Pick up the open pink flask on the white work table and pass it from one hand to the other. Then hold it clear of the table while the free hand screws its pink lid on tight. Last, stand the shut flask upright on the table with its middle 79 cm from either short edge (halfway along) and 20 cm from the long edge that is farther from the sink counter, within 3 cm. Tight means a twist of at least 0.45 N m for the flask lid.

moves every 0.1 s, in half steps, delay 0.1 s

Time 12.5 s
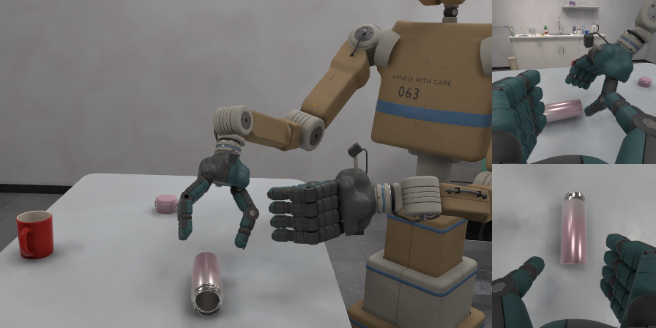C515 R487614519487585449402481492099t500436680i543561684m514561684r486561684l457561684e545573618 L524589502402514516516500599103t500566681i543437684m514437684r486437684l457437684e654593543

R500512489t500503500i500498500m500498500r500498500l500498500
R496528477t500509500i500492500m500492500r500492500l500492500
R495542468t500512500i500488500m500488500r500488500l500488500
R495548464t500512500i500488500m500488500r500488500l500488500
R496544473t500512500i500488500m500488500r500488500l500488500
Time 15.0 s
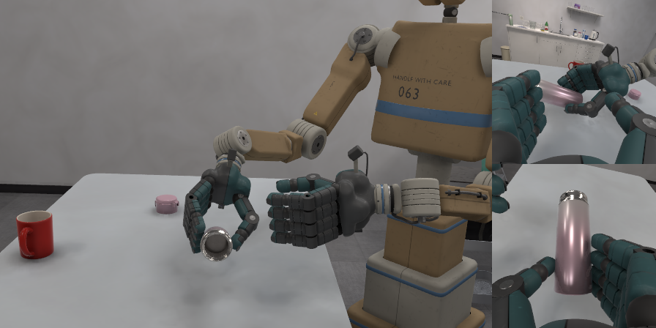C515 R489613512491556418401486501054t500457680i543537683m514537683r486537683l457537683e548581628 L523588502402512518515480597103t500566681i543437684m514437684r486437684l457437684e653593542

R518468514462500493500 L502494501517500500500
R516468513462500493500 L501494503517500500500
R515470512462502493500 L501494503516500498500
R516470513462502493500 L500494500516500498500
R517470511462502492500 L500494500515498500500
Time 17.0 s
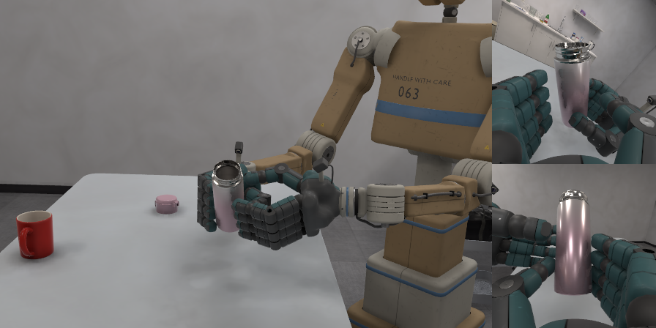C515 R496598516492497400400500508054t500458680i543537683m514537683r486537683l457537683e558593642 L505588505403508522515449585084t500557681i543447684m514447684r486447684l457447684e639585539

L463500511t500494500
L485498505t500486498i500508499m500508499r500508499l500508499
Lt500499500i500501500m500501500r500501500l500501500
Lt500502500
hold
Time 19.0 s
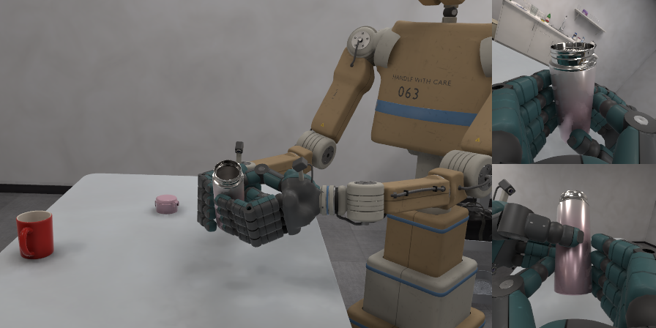C515 R496598516492497400400500508054t500457680i543537684m514537684r486537684l457537684e558593642 L497589506402508520513448584056t500542680i543460683m514460683r486460683l457460683e632580539

R505496504t500499500i500501500m500501500r500501500l500501500
R505496504t500499500i500502500m500502500r500502500l500502500
R504496506t500498500i500502500m500502500r500503500l500502500
R503496510t500495500i500507500m500507500r500507500l500507500
R504496517t500488500i500512500m500512500r500514500l500512500
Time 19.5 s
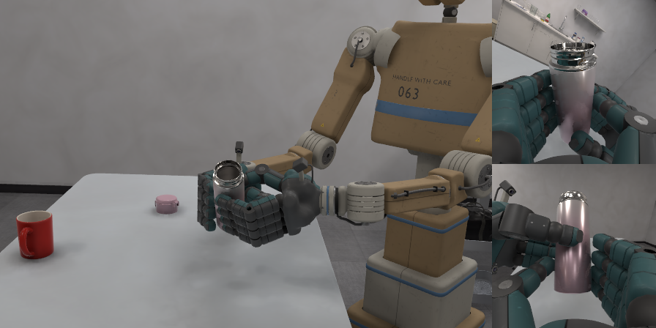C515 R496598517492497400400500508060t500454680i543540684m514540684r486540684l457540684e559593643 L497589506403508521513448584056t500542680i543460683m514460683r486460684l457460683e632580539

R505494526t500482500i500516500m500516500r500516500l500516500
R505496543501498503500t500481500i500518500m500518500r500518500l500518500
R502498561505496504500t500487500
R492500581510494506500
R483500590516490509500
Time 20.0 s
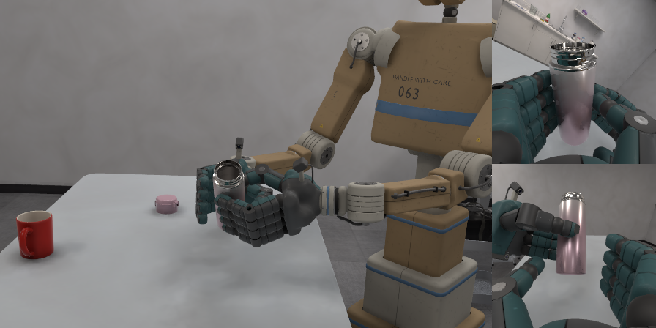C515 R496599529494500400400498506100t500436680i543561684m514561684r486561684l457561684e559595652 L497589506403508521514448584056t500542680i543460683m514460683r486460684l457460683e632580539

R472502592525484514500
R460502590531480519500
R453502585535478520500
R452504582539476522500
R450504581541476523500
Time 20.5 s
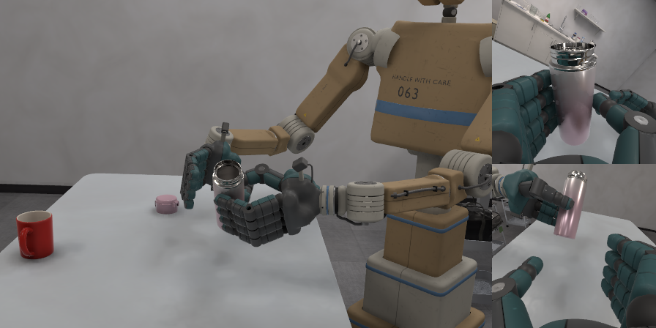C515 R486601554508528404402485487103t500434680i543563684m514563684r486563684l457563684e545587671 L497589507403508521514448584056t500542680i543460683m514460683r486460684l457460683e632580539

R449502581542476523500
R448504583542476523500
R450504581542476523500
R450504581542476523500
R450506581542476523500
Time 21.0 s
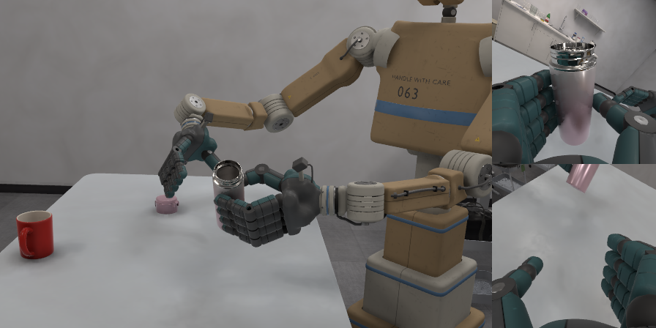C515 R472605578518565426413476458103t500434680i543563684m514563684r486563684l457563684e528571676 L497589507403508521514448584056t500542680i543460683m514460683r486460684l457460683e632580539

R453508580542476523500
R454506578542476523500
R453506580544476524500
R453508580544476524500
R454508578542476523500
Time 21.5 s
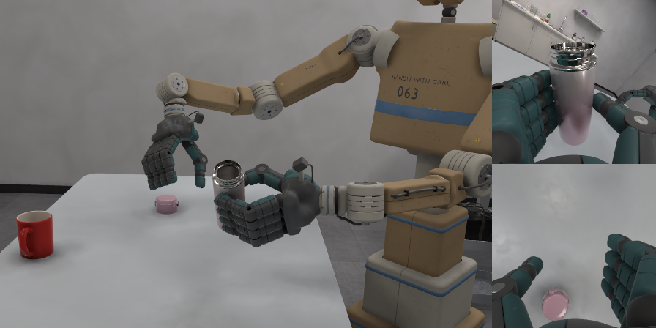C515 R458608601515591461430482431103t500434680i543563684m514563684r486563684l457563684e520560670 L497589506402508521513448584056t500542680i543460683m514460683r486460684l457460683e632580539

R456508577542478523500
R462508569539480522500
R470506555532482517500
R480502539523486513500
R490500526515492510500
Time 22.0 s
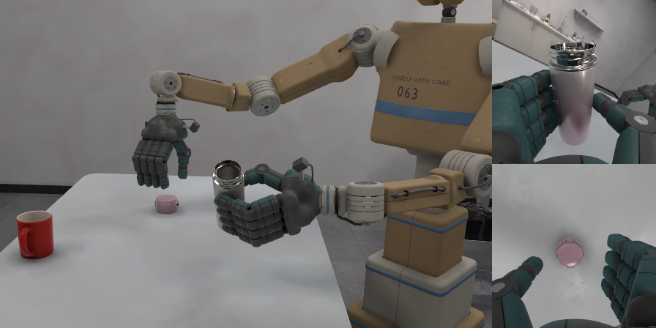C515 R447611620504600495447497416103t500434680i543563684m514563684r486563684l457563684e517556665 L497589507403508521514448584056t500542680i543460683m514460683r486460684l457460683e632580539

R497498514509496506500
hold
hold
hold
R508516497t500503500i500498500m500498500r500498500l500498500
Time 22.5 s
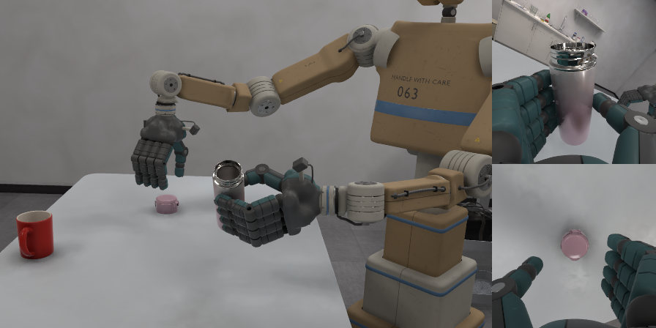C515 R445612623501600500449500414103t500434680i543563684m514563684r486563684l457563684e517556664 L497589506403508521514448584056t500542680i543460683m514460683r486460684l457460683e632580539

R510538496t500508500i500492500m500492500r500492500l500492500
R510560496t500512500i500489500m500489500r500489500l500489500
R509566495t500512500i500489500m500489500r500489500l500489500
R507558498501500503500t500512500i500488500m500488500r500488500l500488500
R504542500t500512500i500488500m500488500r500488500l500488500
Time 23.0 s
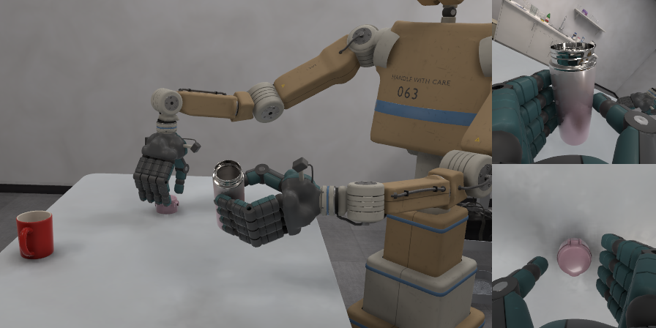C515 R447626622501600500449500414082t500444680i543552684m514552684r486552684l457552684e519560661 L497589506403508521513448584056t500542680i543460683m514460683r486460684l457460683e632580539

R504526501t500512500i500488500m500488500r500488500l500488500
R504516500t500512500i500488500m500488500r500488500l500488500
R504506501t500512500i500494500m500494500r500494500l500494500
Rt500500499i500494500m500500499r500500499l500494500
Rt500505499i500498499m500498499r500498499l500498499
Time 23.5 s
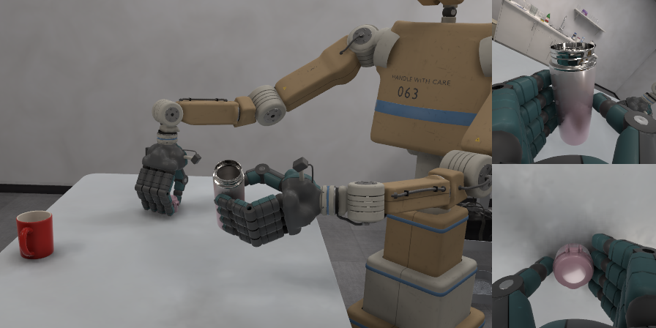C515 R446632622500600500449500414058t500455681i543538684m514539684r486539684l457538684e521562660 L498589507403508521514448584056t500542680i543460683m514460683r486460684l457460683e632580539

Rt500513497i500494498m500494498r500494498l500494498
R506498502t500522495i500491498m500491498r500491498l500491498
Rt500524494i500490498m500491498r500491498l500490498
Rt500523495
Rm500491498r500491498
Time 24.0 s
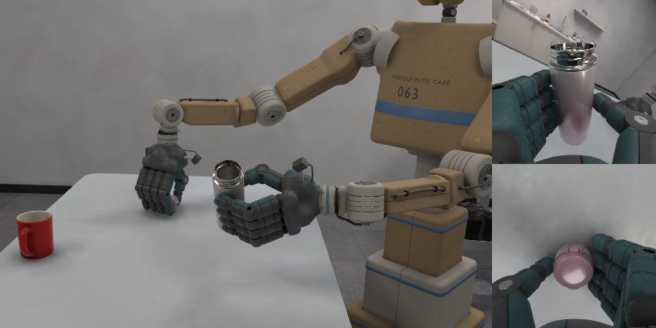C515 R446632622500600500449500414056t500456680i543538683m514538683r486538683l457537683e521562660 L497589507403508521514448584056t500542680i543460683m514460683r486460684l457460683e632580539

hold
hold
R504474495 L504494501497500501500
R503450486 L504494501495500502500
R502422468497500501500 L506494500490500503500
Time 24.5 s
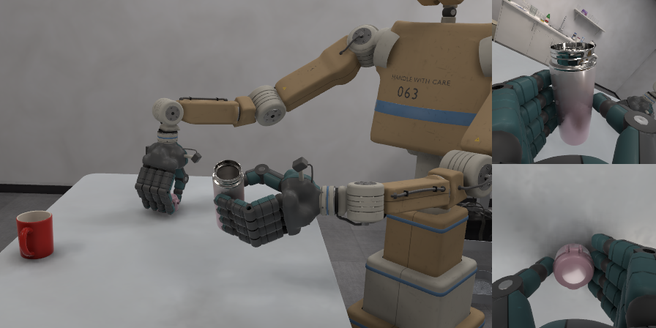C515 R446629621500600500449500414056t500456680i543538683m514538683r486538683l457537683e521562660 L497589507402508521514449585056t500542680i543460683m514460683r486460684l457460683e632580539

R503408454497500501500 L508496501487500501500
R503406439497500501500 L508496501487500501500
R505414429497500501500 L506496502486500503500
R504420424497500501500 L504496501486500503500
R502422423497500503500 L506496502486500503500
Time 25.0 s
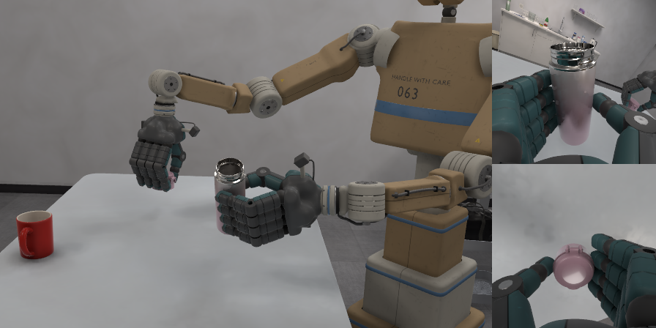C515 R446607605498600498449497414056t500456680i543538683m514538683r486538683l457537683e517555652 L498589506402508520515460591056t500542680i543460683m514460683r486460684l457460683e633581540

R506422421497500503500 L506494502486500503500
R509424422497500503500 L506494502486500503500
R512424421495500502500 L506494502486500503500
R514426422495500502500 L506496502487500501500
R518428421497500503500 L506494502487500501500
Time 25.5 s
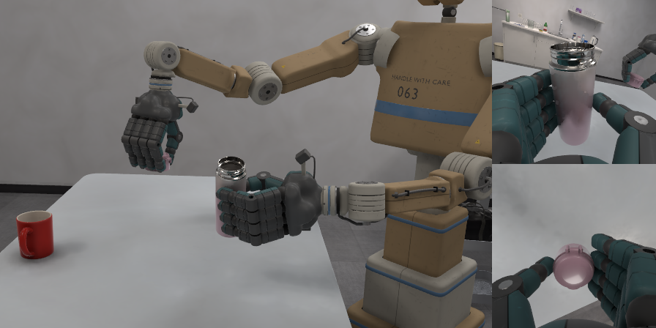C515 R446588583497600494449493414056t500456680i543538683m514538683r486538683l457537683e515542635 L498589506402509518516473595056t500542680i543460683m514460683r486460684l457460683e633581541

R522430418497500503500 L506494502486500503500
R528432419494500504500 L507496503486500503500
R534436419494500504500 L507496503486500503500
R542440422 L506496502486500503500
R551444421497500503500 L506494502486500503500
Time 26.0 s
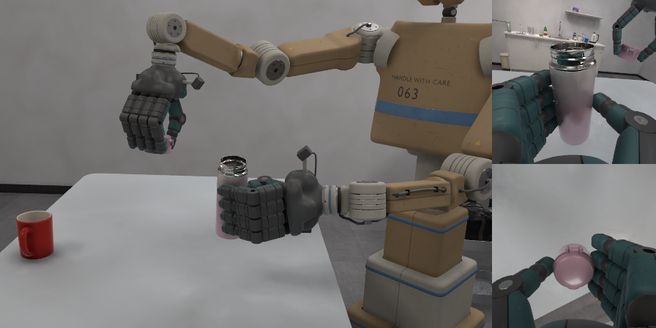C515 R451571559494599491449489414056t500456680i543538683m514538683r486538683l457537683e518526618 L498589506402509517516487598056t500542680i543460683m514460683r486460684l457460683e634582542

R559450422494500504500 L506494502487500501500
R566456425 L506496502487500501500
R574464428 L506496502486500503500
R582472429 L506496502486500503500
R586480435 L506494502486500503500
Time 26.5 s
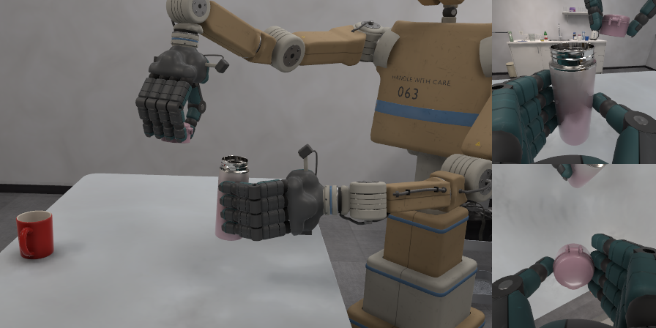C515 R466560537492599489449487415056t500456680i543538683m514538683r486538683l457537683e526516604 L499590506402509516516501599056t500542680i543460683m514460683r486460684l457460683e634583542

R586482440498498499500 L506494502488500504500
R579488452 L505494504488500502500
R567492462 L503496503491500501500
R551494475 L503494503493500502500
R537496487
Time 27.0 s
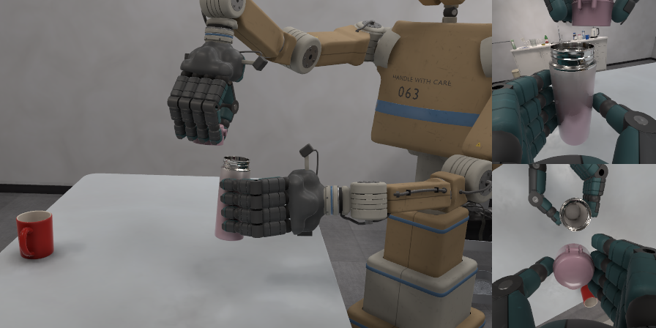C515 R484557521492599489450486415056t500456680i543538683m514538683r486538683l457537683e535516594 L499590506402509515516512598056t500542680i543460683m514460683r486460684l457460683e634584543

R522496498 L503494503497500501500
R511498504
Lt500480496i500511498m500511498r500511498l500511498
hold
R509496506
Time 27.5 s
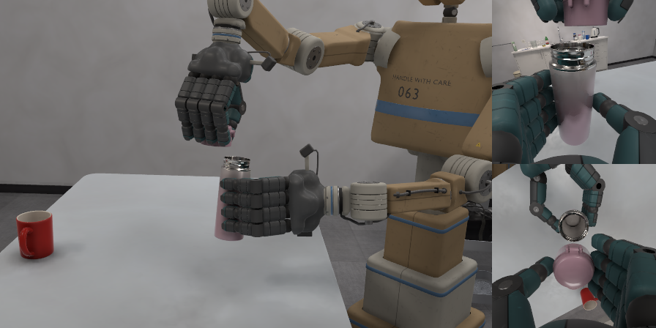C515 R487557519493599488450486415056t500456680i543538683m514538683r486538683l457537683e537516593 L499590506401508515516513598056t500542680i543460683m514460683r486460684l457460683e635584543

R520496499
R533496492
R548498482
R554502478
R546506482
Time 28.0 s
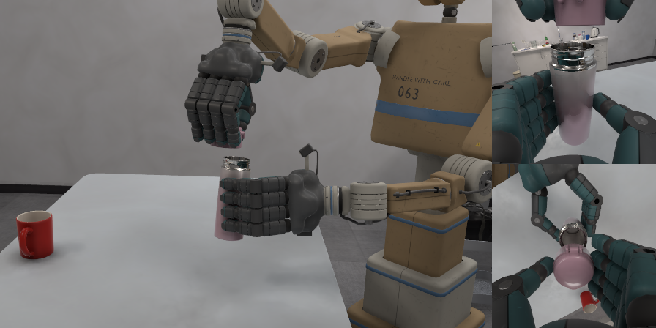C515 R494557515493599488450486415056t500456680i543538683m514538683r486538683l457537683e540518591 L499590506401508515516513598056t500542680i543460683m514460684r486460684l457460683e635584543

R530512488
R516512498 L503496503
R509510504
R504506506
R504500506500500500500
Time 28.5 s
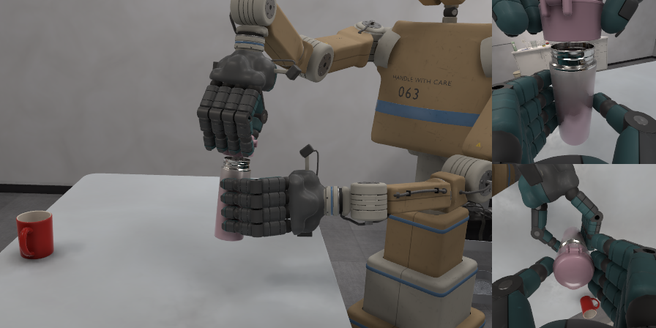C515 R499560511492599489450486415056t500456680i543538683m514538683r486538683l457537683e543520588 L499590506401508515516513598056t500542680i543460683m514460684r486460684l457460683e635584543

hold
hold
hold
R506502507
R504506506
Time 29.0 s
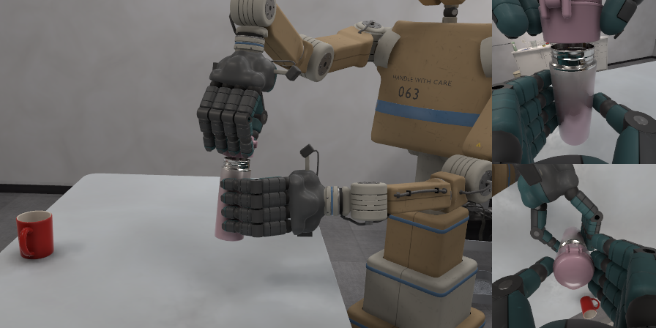C515 R499560511492599489450486415056t500456680i543538683m514538683r486538683l457537683e543520588 L499590506401508515516513598056t500542680i543460683m514460684r486460684l457460683e635584543

R504508506
R504506506
R504506506
R504506506
R504508506
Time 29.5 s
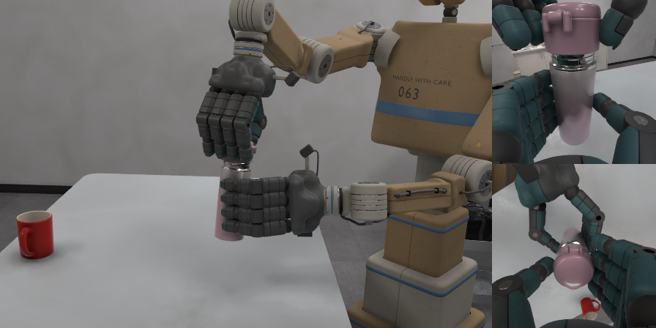C515 R499563511493599489450487415056t500456680i543538683m514538683r486538683l457537683e543521588 L499590506401508515516513598056t500542680i543460683m514460684r486460684l457460683e635584543

R505506504
R507506505
R506504507
R504508506
R505496509 L503494503500500500500
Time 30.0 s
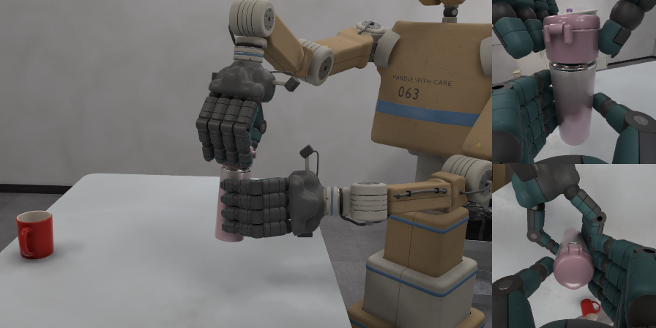C515 R498566511492599489450486415056t500456680i543537683m514538683r486538683l457537683e544523588 L499590506401509515516513598056t500542680i543460684m514460684r486460684l457460683e635584543

L503492503
hold
hold
hold
hold
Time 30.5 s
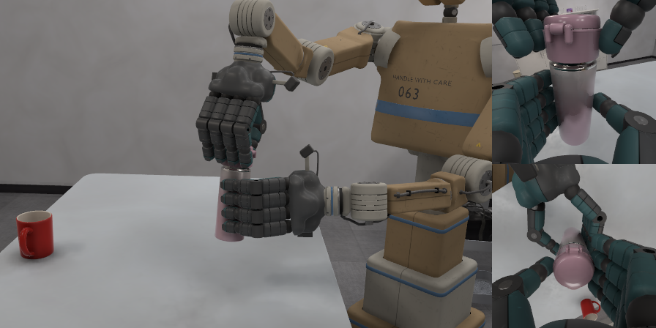C515 R499565511492599489450486415056t500456680i543538683m514538683r486538683l457537683e543523589 L499590506401509515516513598056t500542680i543460683m514460684r486460684l457460683e635584543

hold
R506498507499514497500
R506500507498536495500
R504500506497556492500
R506500507493572491500
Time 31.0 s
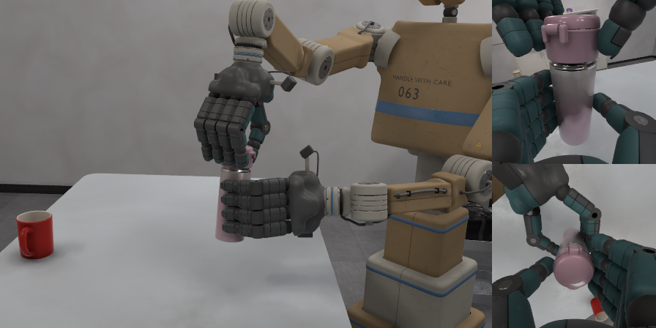C515 R498566511492599489435487425056t500456680i543537683m514538683r486538683l457537683e544522588 L499590506401509515516513598056t500542680i543460684m514460684r486460684l457460683e635584543

R505498509492580488500
R505500509494582489500
R506500507494582489500
R506500507492582488500
R506500507492582488500
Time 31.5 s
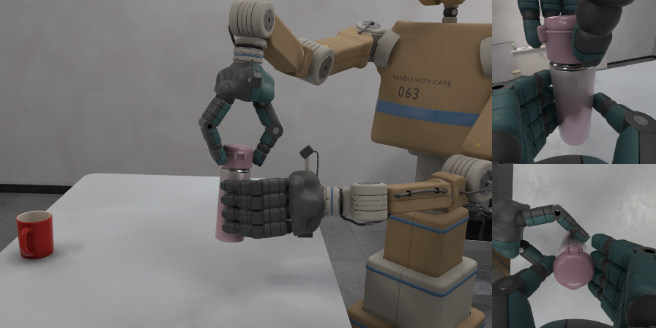C515 R498566511492599489401491493056t500456680i543538683m514538683r486538683l457537683e544522588 L499590506402509515516513598056t500542680i543460684m514460684r486460684l457460684e635584543

R506500507494582489500
R506498507492580488500
R508498507492580488500
R506500507492582488500
R507500505492582488500
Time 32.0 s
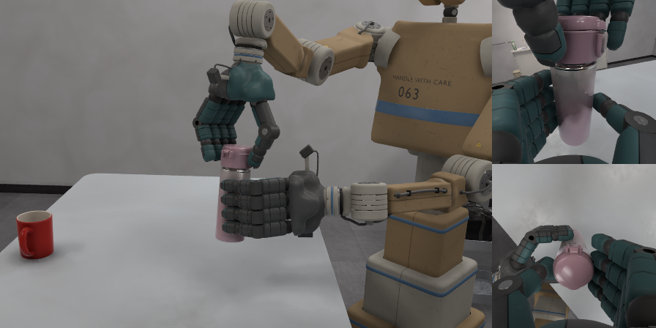C515 R498566511492599490425501566056t500456680i543537683m514538683r486538683l457537683e544522588 L499590506402509515516513598056t500542680i543460684m514460684r486460684l457460684e635584543

R507500505490580487500
R507498505490582487500
R507498505490582487500
R507498505490580487500
R505498504489578489500
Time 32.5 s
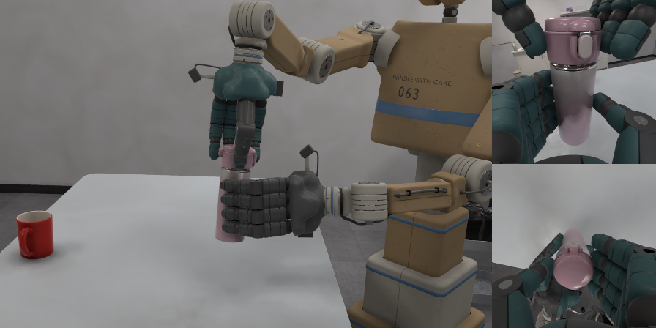C515 R499566511492599490494509599056t500456680i543537683m514538683r486538683l457537683e544522588 L499590506401509515516514598056t500542680i543460684m514460684r486460684l457460684e635584543

R505498504492554493500
R505498504494520498500
R503498503
hold
R505496509500500500500
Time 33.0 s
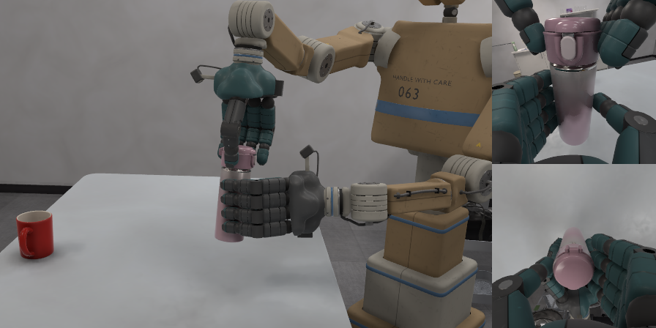C515 R499566511493599491527511596056t500456680i543537683m514538683r486538683l457537683e544521588 L499590506401509515516514598056t500542680i543460684m514460684r486460684l457460684e635584543

hold
hold
hold
R505496509500500500500
hold
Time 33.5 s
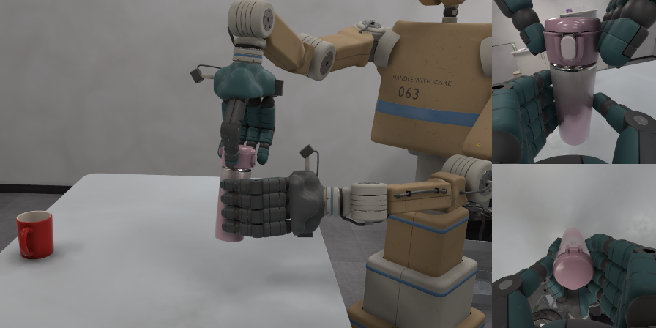C515 R499566511493599492527509596056t500456680i543537683m514537683r486537683l457537683e544519588 L499590506401509515516514598056t500542680i543460684m514460684r486460684l457460684e635584543

R507496509
hold
hold
hold
Rt500521496i500491498l500491498
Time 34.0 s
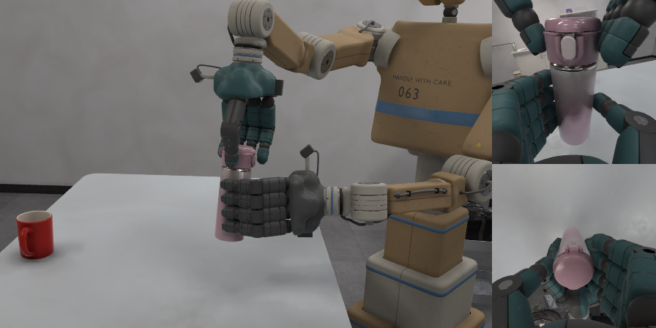C515 R499566512494600492527509596056t500456680i543537683m514537683r486537683l457537683e544518587 L499590506401509515516514598056t500542680i543460684m514460684r486460684l457460684e635584543

Rt500510498i500496499m500496499r500496499l500496499
Rt500499500i500501500m500501500r500501500l500501500
hold
Rt500499500i500502500m500502500r500502500l500502500
Rt500499500i500502500m500502500r500502500l500502500
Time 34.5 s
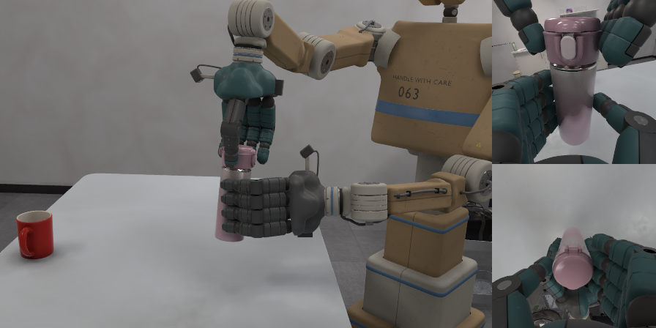C515 R499566511494599492527509596060t500453680i543539683m514539683r486539683l457539683e544519587 L499590506401509515516514598056t500542680i543460684m514460684r486460684l457460683e635584543

Rt500498500i500504500m500504500r500504500l500504500
Rt500491500i500511500m500511500r500511500l500511500
Rt500486500i500513500m500513500r500513500l500513500
hold
Rt500495500
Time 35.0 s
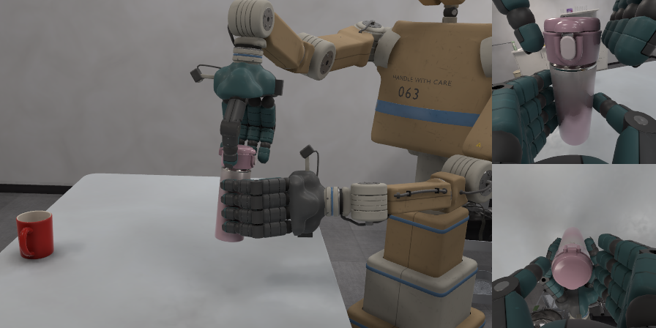C515 R499566511493599492527509596079t500445680i543550683m514550683r486550683l457550683e544519587 L499590506401509515516513598056t500542680i543460684m514460684r486460684l457460683e635584543

Rt500500501
Rt500502500
R506498507495486502500i500501500m500501500r500501500l500501500
R504498506496464505500t500501500
R504500506500452506500
